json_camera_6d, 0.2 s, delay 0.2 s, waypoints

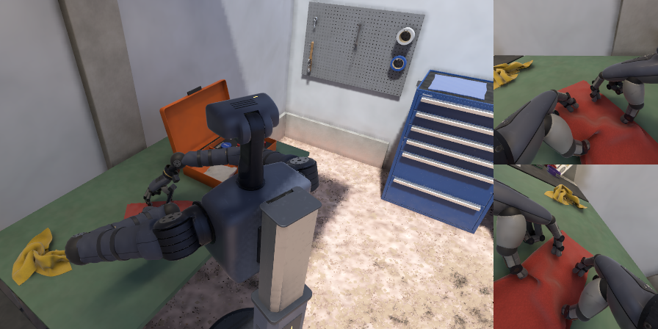R -387 171 1454, 0 86 51, -98 11 -19, 65, tips 15 7 124, 24 86 126, 6 87 125, -10 40 66, -21 39 59. L -380 220 1380, 0 37 93, 99 12 -4, 65, tips 15 -7 124, 24 -87 125, 6 -87 125, -10 -41 66, -22 -39 59. Base. Camera 1803, 1 -82 -58
{"right": {"position": [-0.387, 0.171, 1.454], "rotation": [0.219, 0.493, -0.842, -0.976, 0.111, -0.188], "gripper": 0.065, "thumb": [0.015, 0.007, 0.124], "index": [0.024, 0.086, 0.126], "middle": [0.006, 0.087, 0.125], "ring": [-0.010, 0.040, 0.066], "little": [-0.021, 0.039, 0.059]}, "left": {"position": [-0.380, 0.220, 1.380], "rotation": [0.124, -0.923, 0.363, 0.992, 0.116, -0.045], "gripper": 0.065, "thumb": [0.015, -0.007, 0.124], "index": [0.024, -0.087, 0.125], "middle": [0.006, -0.087, 0.125], "ring": [-0.010, -0.041, 0.066], "little": [-0.022, -0.039, 0.059]}, "base": [0.000, 0.000, 0.000]}

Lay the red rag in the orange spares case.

{"right": {"position": [-0.386, 0.174, 1.458], "rotation": [0.217, 0.492, -0.843, -0.976, 0.097, -0.194], "gripper": 0.065, "thumb": [0.015, 0.007, 0.124], "index": [0.024, 0.086, 0.126], "middle": [0.006, 0.087, 0.125], "ring": [-0.010, 0.041, 0.066], "little": [-0.021, 0.039, 0.059]}, "left": {"position": [-0.381, 0.224, 1.383], "rotation": [0.127, -0.924, 0.362, 0.992, 0.126, -0.026], "gripper": 0.065, "thumb": [0.015, -0.008, 0.124], "index": [0.023, -0.087, 0.125], "middle": [0.006, -0.087, 0.125], "ring": [-0.010, -0.041, 0.065], "little": [-0.021, -0.039, 0.059]}, "base": [0.000, 0.000, -0.001]}
